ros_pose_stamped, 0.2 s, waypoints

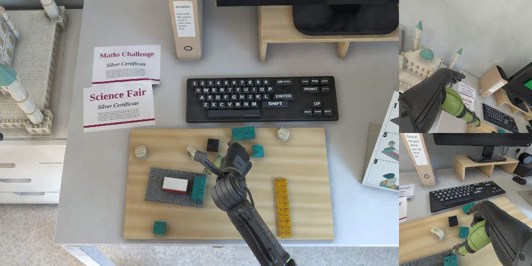R 521 -162 87, 32 42 -85, 78 -63 -1, 58, tips 15 -3 124, 15 97 125, 7 44 74, -10 40 66, -22 39 59. L 498 328 391, 40 -83 -39, -89 -45 6, 96, tips 15 12 123, 21 -106 124, 4 -106 125, -13 -107 122, -28 -104 102. Base. Camera 5 -183 1395, 41 5 -91, 2 -100 -5
right_pose: {position: {x: 0.5208, y: -0.1621, z: 0.0872}, orientation: {x: -0.869, y: -0.413, z: -0.243, w: 0.124}}
right_gripper: {position: 0.0581}
right_thumb: {thumb_x: 0.0150, thumb_y: -0.0030, thumb_z: 0.1244}
right_index: {index_x: 0.0149, index_y: 0.0967, index_z: 0.1252}
right_middle: {middle_x: 0.0065, middle_y: 0.0437, middle_z: 0.0739}
right_ring: {ring_x: -0.0096, ring_y: 0.0399, ring_z: 0.0661}
right_little: {little_x: -0.0217, little_y: 0.0394, little_z: 0.0592}
left_pose: {position: {x: 0.4975, y: 0.3276, z: 0.3908}, orientation: {x: 0.718, y: -0.421, z: 0.460, w: 0.310}}
left_gripper: {position: 0.0960}
left_thumb: {thumb_x: 0.0150, thumb_y: 0.0120, thumb_z: 0.1231}
left_index: {index_x: 0.0211, index_y: -0.1056, index_z: 0.1242}
left_middle: {middle_x: 0.0040, middle_y: -0.1062, middle_z: 0.1253}
left_ring: {ring_x: -0.0126, ring_y: -0.1069, ring_z: 0.1215}
left_little: {little_x: -0.0281, little_y: -0.1044, little_z: 0.1022}
base: {forward: 0.0000, left: 0.0000, turn_left: 0.000}

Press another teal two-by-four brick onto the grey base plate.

right_pose: {position: {x: 0.5530, y: -0.1854, z: 0.0878}, orientation: {x: -0.921, y: -0.298, z: -0.237, w: 0.082}}
right_thumb: {thumb_x: 0.0156, thumb_y: -0.0032, thumb_z: 0.1243}
right_index: {index_x: 0.0153, index_y: 0.0971, index_z: 0.1255}
right_middle: {middle_x: 0.0065, middle_y: 0.0438, middle_z: 0.0736}
right_ring: {ring_x: -0.0096, ring_y: 0.0399, ring_z: 0.0664}
right_little: {little_x: -0.0216, little_y: 0.0395, little_z: 0.0596}
left_pose: {position: {x: 0.4977, y: 0.3279, z: 0.3907}, orientation: {x: 0.717, y: -0.422, z: 0.460, w: 0.310}}
base: {forward: 0.0001, left: 0.0000, turn_left: 0.000}
